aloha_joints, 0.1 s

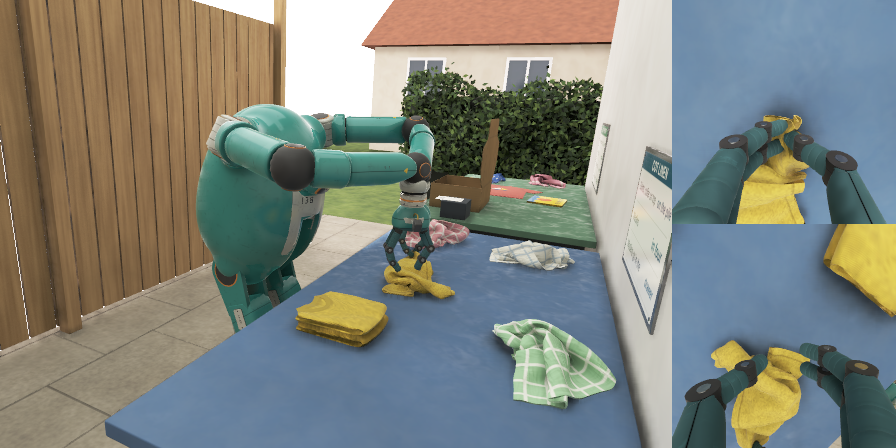R joints 82 51 -67 93 85 -88 -153, 496 -155 917, 0 0 -100, -85 -52 -1, 35, tips 0 -27 145, 12 25 147, -12 25 147. L joints 97 44 -93 101 -90 70 110, 439 81 873, 1 1 -100, 83 56 2, 0, tips 0 7 146, 12 -4 148, -12 -6 145. Torso joints 478. Base. Camera 794 -1176 1290, -42 87 -26, 89 45 4
[1.685, 0.772, -1.624, 1.762, -1.570, 1.229, 1.926, 0.00, 0.000, 0.007, 0.146, 0.012, -0.004, 0.148, -0.012, -0.006, 0.145, 1.431, 0.887, -1.177, 1.620, 1.487, -1.545, -2.669, 0.27, 0.000, -0.027, 0.145, 0.012, 0.025, 0.147, -0.012, 0.025, 0.147, 0.478, 0.000, 0.000, 0.000]

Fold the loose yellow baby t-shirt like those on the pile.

[1.685, 0.772, -1.624, 1.762, -1.570, 1.229, 1.926, 0.00, 0.000, -0.018, 0.130, 0.012, 0.018, 0.136, -0.012, 0.009, 0.138, 1.418, 0.868, -1.183, 1.640, 1.468, -1.536, -2.549, 0.28, 0.000, -0.027, 0.146, 0.012, 0.025, 0.147, -0.012, 0.025, 0.147, 0.478, 0.000, 0.000, 0.000]
